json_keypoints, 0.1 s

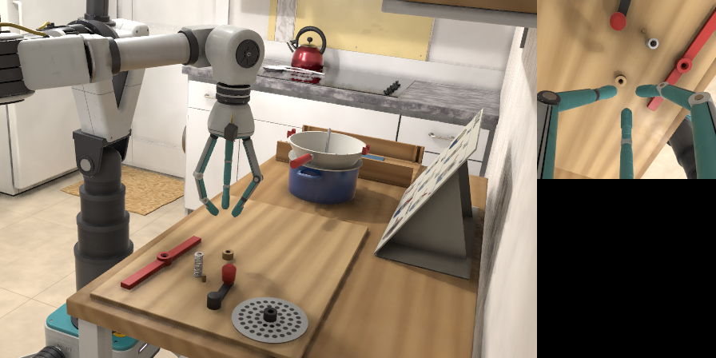R 495 -305 117, -1 0 -100, -99 12 1, 28, tips 0 -21 200, 18 10 199, -17 10 199. Base. Camera 861 -1174 531, -29 89 -35, 94 34 8
{"arm": {"points": [496.0, -305.5, 237.4, 519.0, -308.2, 117.2, 471.3, -302.5, 117.6], "thumb": [0.0, -20.7, 199.8], "index": [17.6, 10.2, 199.4], "middle": [-17.4, 10.1, 199.5]}, "base": [0.0, 0.0, 0.000]}

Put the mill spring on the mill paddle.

{"arm": {"points": [485.1, -366.6, 216.9, 508.4, -372.0, 96.9, 462.1, -359.8, 97.0], "thumb": [0.0, -20.6, 199.9], "index": [18.0, 10.3, 199.5], "middle": [-17.3, 10.0, 199.3]}}
